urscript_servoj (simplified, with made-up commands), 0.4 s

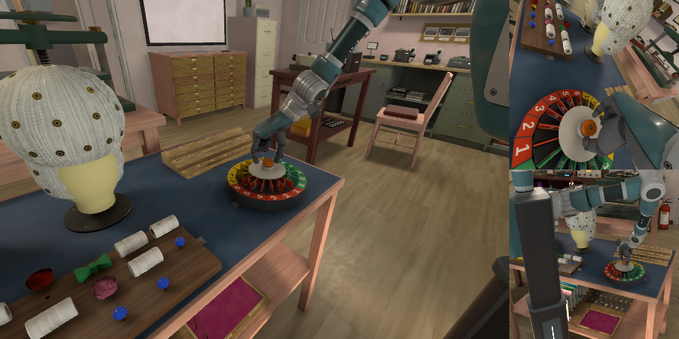R joints 62 121 -124 111 -146 -8 -141, 170 -505 95, 0 -1 -100, 100 1 0, 26, tips 15 18 125, 15 75 126, 7 44 74, -10 40 66, -22 39 60. Torso joints 743. Base. Camera 272 102 414, -10 -86 -50, -100 9 4
servoj([1.0800, 2.1125, -2.1621, 1.9311, -2.5536, -0.1483, -2.4615])
rq_move(186)
set_thumb([0.015, 0.018, 0.125])
set_index([0.015, 0.075, 0.126])
set_middle([0.007, 0.044, 0.074])
set_ring([-0.010, 0.040, 0.066])
set_little([-0.022, 0.039, 0.060])
set_torso([0.743])
set_base([0.000, 0.000, 0.0000])

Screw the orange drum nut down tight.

servoj([0.7173, 1.9868, -1.9531, 1.8195, -2.6310, -0.4319, -2.5295])
rq_move(209)
set_thumb([0.015, 0.021, 0.124])
set_index([0.015, 0.065, 0.126])
set_little([-0.021, 0.039, 0.059])
set_base([0.000, 0.000, 0.0002])
